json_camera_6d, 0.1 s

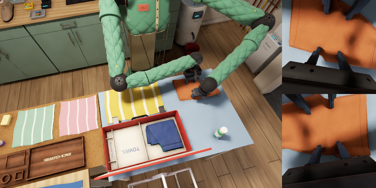R 361 -87 1178, 7 65 76, -97 21 -9, 48. L 388 9 1124, -1 30 95, 97 -21 8, 52. Base. Camera 1836, -3 -49 -87
{"right": {"position": [0.361, -0.087, 1.178], "rotation": [0.218, 0.729, -0.648, -0.973, 0.213, -0.088], "gripper": 0.048}, "left": {"position": [0.388, 0.009, 1.124], "rotation": [-0.227, -0.930, 0.288, 0.974, -0.213, 0.080], "gripper": 0.052}, "base": [0.000, 0.000, 0.000]}

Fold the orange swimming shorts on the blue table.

{"right": {"position": [0.361, -0.087, 1.180], "rotation": [0.218, 0.729, -0.649, -0.973, 0.214, -0.087], "gripper": 0.048}, "left": {"position": [0.388, 0.010, 1.124], "rotation": [-0.227, -0.930, 0.290, 0.974, -0.213, 0.080], "gripper": 0.049}, "base": [0.000, 0.000, 0.000]}
